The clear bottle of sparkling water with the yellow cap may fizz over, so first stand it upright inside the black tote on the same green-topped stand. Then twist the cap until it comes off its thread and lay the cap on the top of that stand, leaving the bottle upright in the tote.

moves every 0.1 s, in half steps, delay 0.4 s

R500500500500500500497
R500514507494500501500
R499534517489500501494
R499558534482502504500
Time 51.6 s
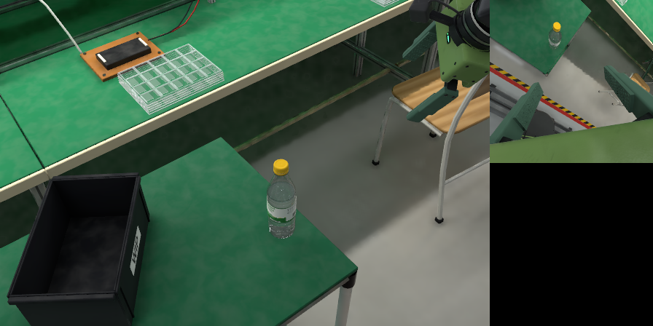C543 R558621417465586537510465593104e666515336

R499572547475504506500
R499576560474506510497
R500572568476508515500
R507566576482510517497
R510566589487512517500
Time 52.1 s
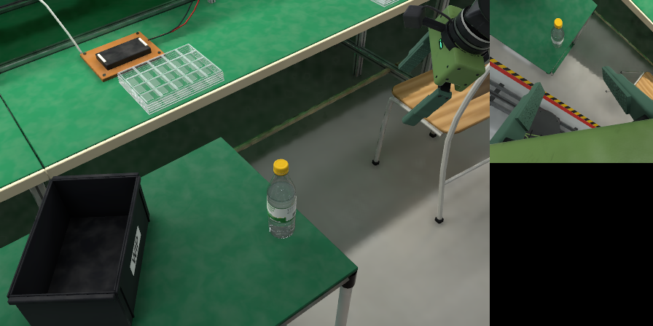C543 R558632423463589526512477597098e659516345

R518562595490514520497
R526560601494518518500
R535558605498520516497
R541558604499522514500
R550554602500522513497
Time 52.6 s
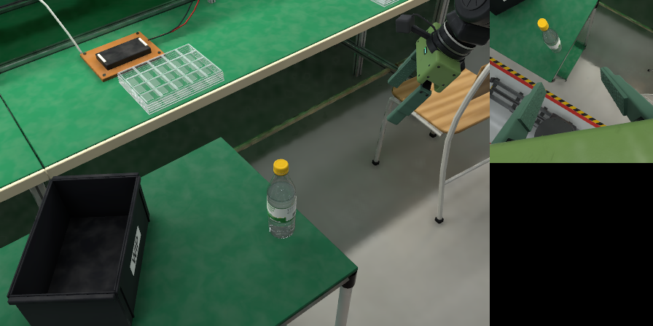C543 R560650445452586515523496597089e647522367

R555552595503522510500
R557548587505522506497
R551540572505518504500
R541532554503514502497
R529522538503510500500
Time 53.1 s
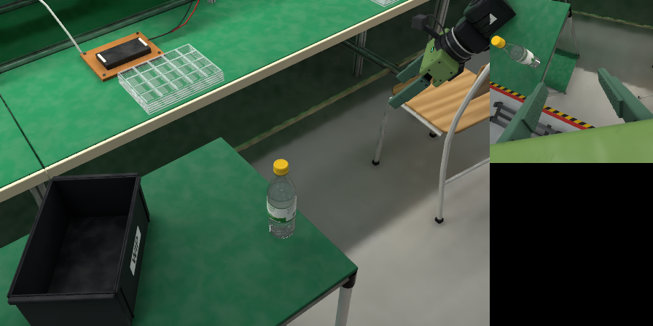C543 R572665472445580524542501591083e645529389

R520514523501508498500
R510506510
hold
hold
hold
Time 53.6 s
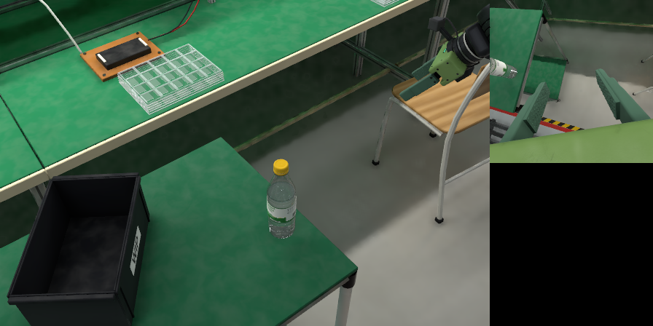C543 R582673486447578532552500585077e646534400

B500502502
B500510510
B500524522
B501539535
B502550545
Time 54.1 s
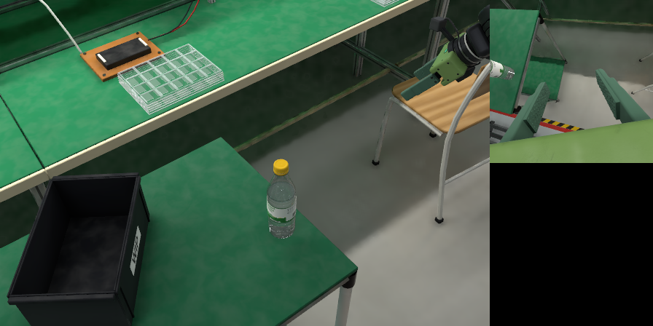C543 R582674486447578533553500585077e646534400

B503554550
B505553550
B507548544
B507538535
B505524523
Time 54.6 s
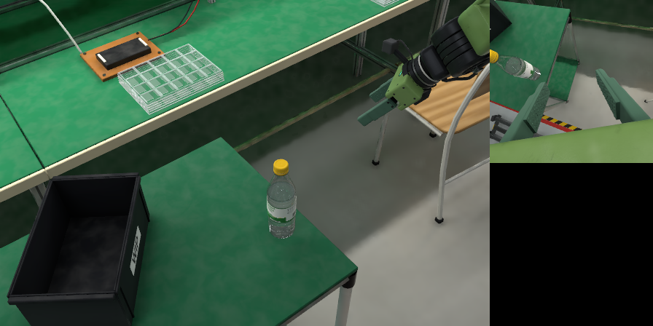C543 R544674458444579526541500591077e618534381

hold
hold
hold
hold
hold
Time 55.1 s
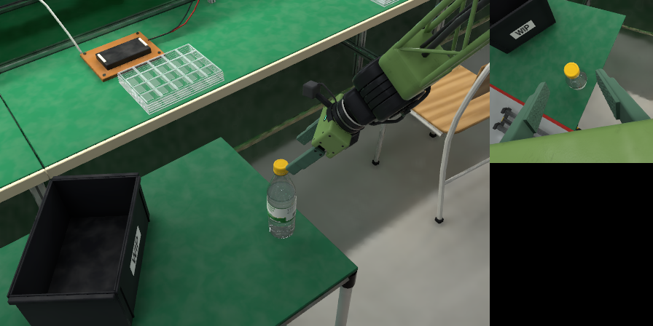C543 R513674433441579519531499595077e596534365

hold
R483522502500500500493
R467546507500500500486
R456562511
R459556514500500500493
R467544510
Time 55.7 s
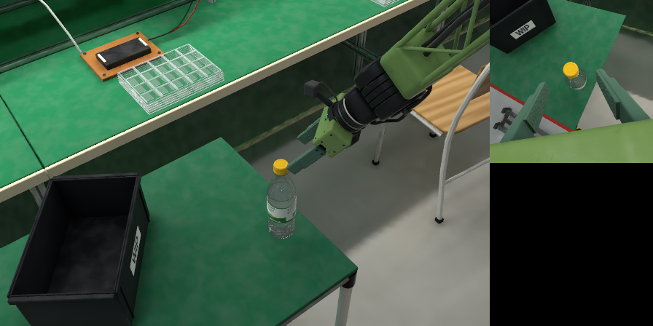C543 R514674434441578519531500595076e595534367

R477532507500500500493
R488514503
R495508504
hold
hold
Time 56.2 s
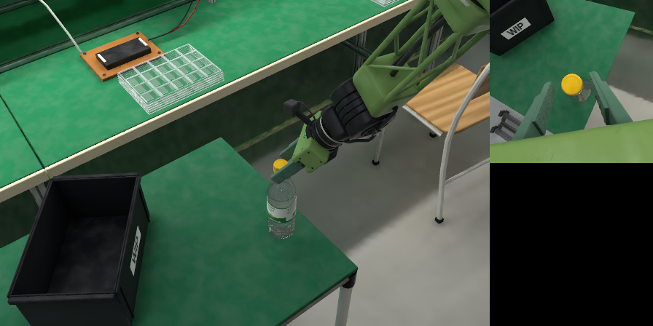C543 R504688437441579519531500595054e584543375

hold
R500500500500500500460
R500500500500500500460
R500500500500500500460
R500500500500500500460
hold
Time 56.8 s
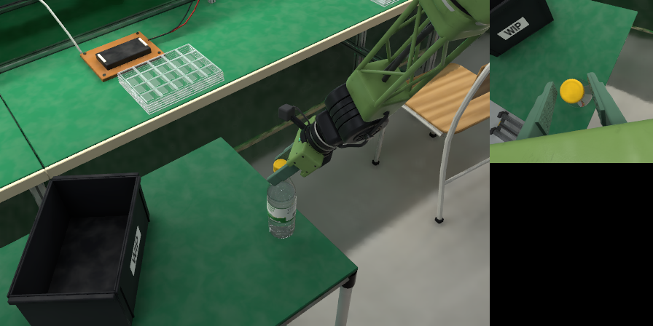C543 R503689437441579519531500595050e583544376

hold
R500484500
R500460500
R501428498
R501404498
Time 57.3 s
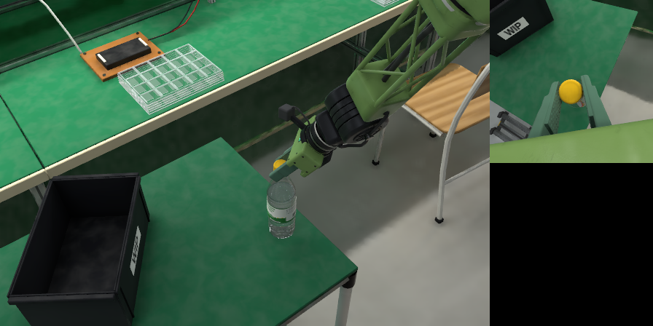C543 R503689437441579519531500595031e583544376

R497390498
R490388497
R476396495
R461404488
R454422485
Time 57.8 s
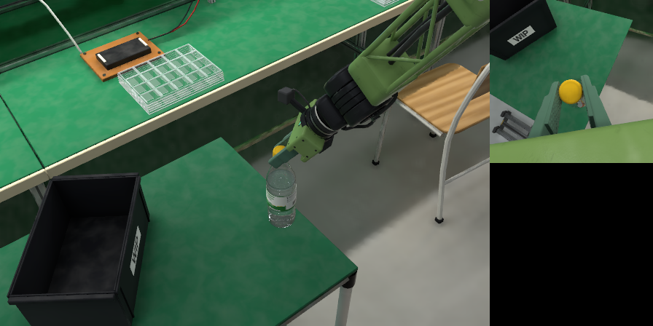C543 R503673437441579519531500595031e591536366

R460444487
R473468492
R487486497
hold
hold
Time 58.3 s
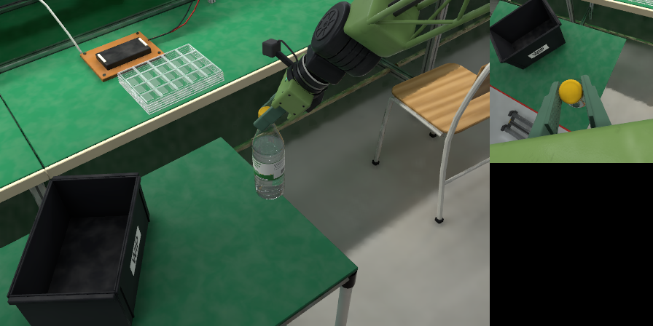C543 R494649435442579519531500595031e596530355

hold
hold
hold
R503498500
hold
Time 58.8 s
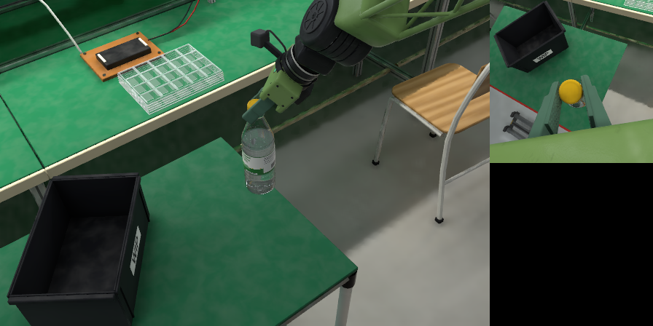C543 R492646434441579519531500595031e595530355

hold
hold
R475498493500496500500
R447498484500494500500
R415500475502492501500
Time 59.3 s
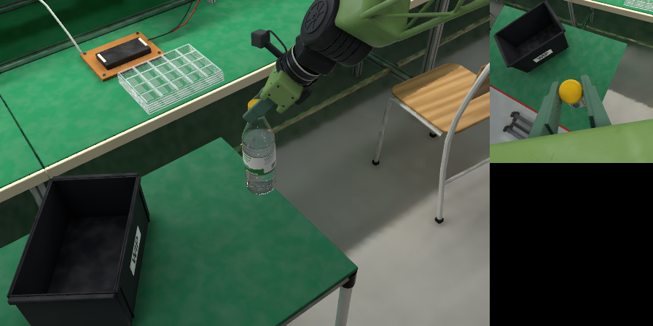C543 R492647434441579519531500595031e595530355

R402494470500490503500
R396494468500488503500
R395496470499488502500
R394496467500486500500
R393496468502486501500
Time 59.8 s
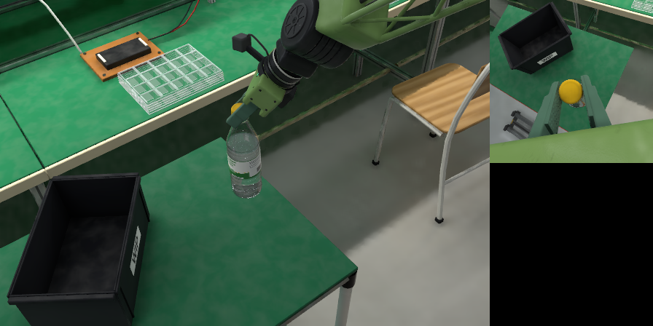C543 R479647430440579517526500596031e587533356

R395496470500488503500
R396494468500490503500
R395496470500488503500
R394496467500488503500
R395496470499488502500
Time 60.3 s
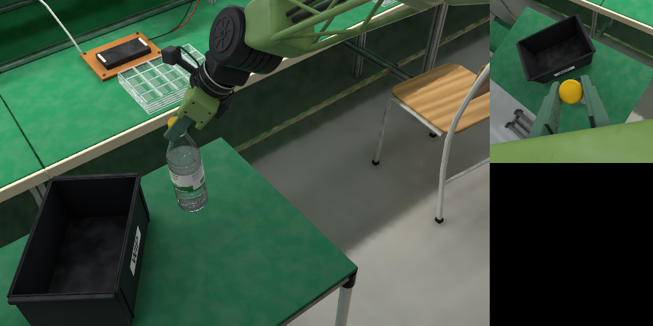C543 R451646422439579509515500599031e570541357

R396500468500488500500
R404516471502488501500
R415538473500490503500
R449568481500494503500
R483592489
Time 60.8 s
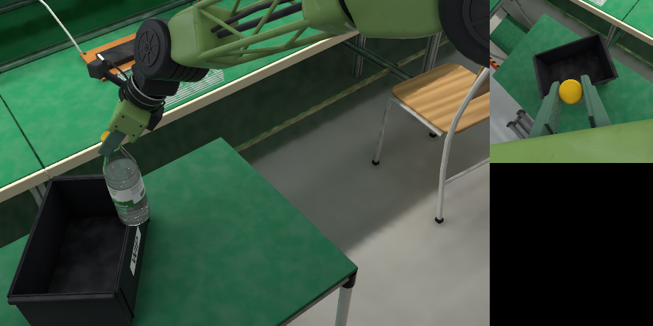C543 R422646413438578502504500600031e552553358

R511604496
R521604499
R523598500
R520586500
R516564499
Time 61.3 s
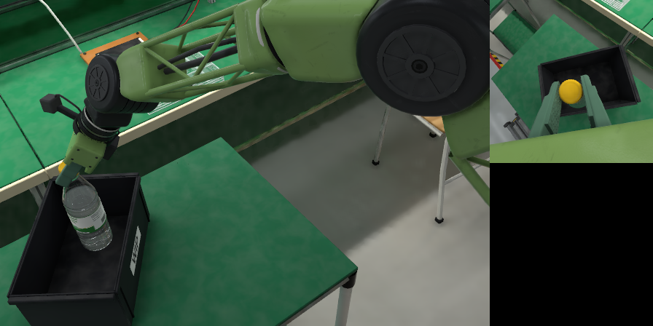C543 R408662408437578499498500600031e539564360

R513544500
R507524500
R503514500
R501504498
hold
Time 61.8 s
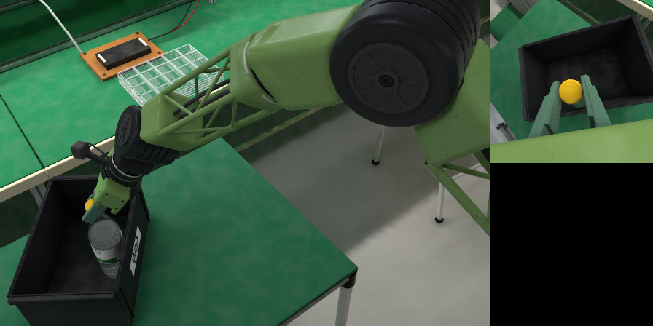C543 R413685408437578499498500600031e535569364

hold
R500502500498500499517
hold
hold
hold
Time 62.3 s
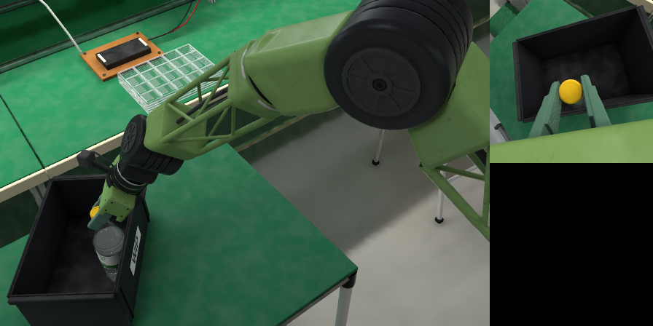C543 R413688408437578499498499600031e535570364

hold
R500500500499500494500
R503500500499502489500
R503500500499506484500
R503498500497506480500
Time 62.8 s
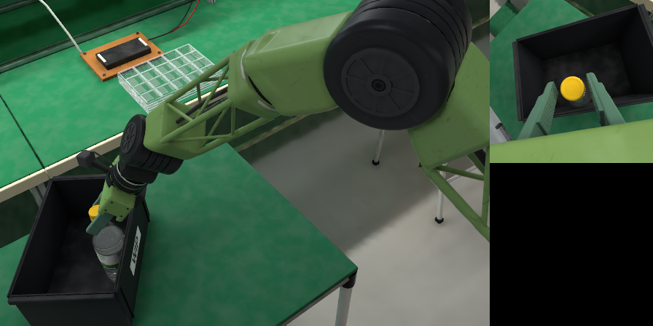C543 R413688408437578499498500600048e534570364

R503500500497508475500
R507500500498510470497
R508498499498512463500
R510496500497514458500
R512496501497516452500
